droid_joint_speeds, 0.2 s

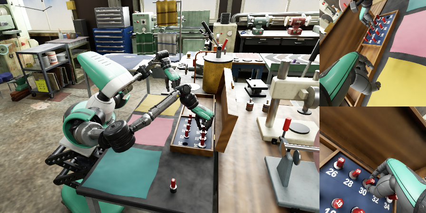R joints 137 33 -88 83 75 -82 54, 703 -116 55, 2 0 -100, 100 -6 2, 7, tips 15 30 124, 16 58 126, 6 45 63, -10 43 56, -22 42 51. L joints 137 64 -70 112 108 -84 11, 514 172 111, -1 -1 -100, -72 70 0, 25, tips 15 -19 125, 15 -75 125, 7 -44 74, -10 -40 66, -21 -39 59. Torso joints 39. Base. Camera 643 -932 606, -16 87 -47, 99 16 -3

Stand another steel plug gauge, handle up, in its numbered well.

[-0.01, -0.01, 0.00, -0.02, 0.00, 0.01, -0.01, 0.83, 0.000, -0.025, 0.000, -0.005, 0.038, -0.005, 0.000, -0.001, 0.007, 0.002, 0.003, 0.018, -0.002, 0.000, 0.015, 0.00, 0.00, 0.00, 0.00, 0.00, 0.00, 0.00, 0.74, 0.000, 0.000, 0.000, 0.000, 0.000, 0.000, 0.000, 0.000, 0.000, 0.000, 0.000, 0.000, 0.000, 0.000, 0.000, 0.000, 0.000, 0.000, 0.00]
